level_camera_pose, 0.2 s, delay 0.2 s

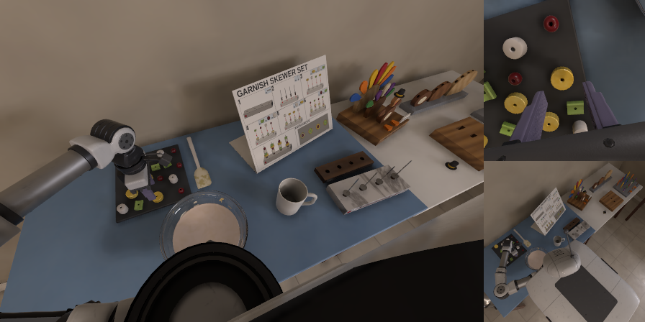R -279 530 305, 0 100 -1, 34 0 -94, 46. Base. Head -22 52. Camera 605, 0 79 62, 100 0 0
R430633326500600499534500406046 B500500500 E500500

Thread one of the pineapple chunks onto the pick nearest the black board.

R431642327500600499533500406046
